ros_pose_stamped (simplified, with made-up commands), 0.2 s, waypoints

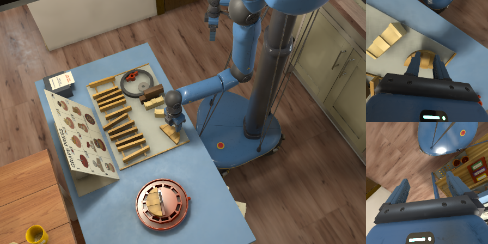R 176 -215 889, 0 0 -100, 0 100 0, 94. L 331 345 836, 0 0 -100, -72 70 0, 34. Base. Camera 207 1213 2355, 5 -51 -86, -100 -7 -2
right_pose: {position: {x: 0.1760, y: -0.2151, z: 0.8889}, orientation: {x: 0.000, y: -1.000, z: 0.000, w: 0.000}}
right_gripper: {position: 0.0940}
left_pose: {position: {x: 0.3305, y: 0.3446, z: 0.8357}, orientation: {x: 0.390, y: -0.921, z: -0.001, w: 0.001}}
left_gripper: {position: 0.0339}
base: {forward: 0.0000, left: 0.0000, turn_left: 0.000}

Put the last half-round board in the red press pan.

right_pose: {position: {x: 0.1761, y: -0.2150, z: 0.8890}, orientation: {x: 0.000, y: -1.000, z: 0.000, w: 0.000}}
left_pose: {position: {x: 0.3306, y: 0.3441, z: 0.8220}, orientation: {x: 0.390, y: -0.921, z: 0.002, w: -0.004}}
left_gripper: {position: 0.0000}
base: {forward: -0.0001, left: 0.0000, turn_left: 0.000}
